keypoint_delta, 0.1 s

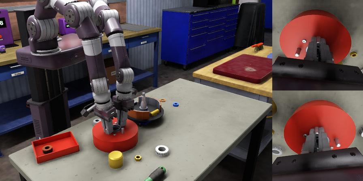R -125 598 956, 9 99 10, -73 0 68, 11. L -70 598 1015, -9 99 -9, 73 0 -69, 11. Base. Camera 668, 0 40 92, 100 1 0

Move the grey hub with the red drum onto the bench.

R501502498495500511511500495 L500501499490500505506500490 B500500500
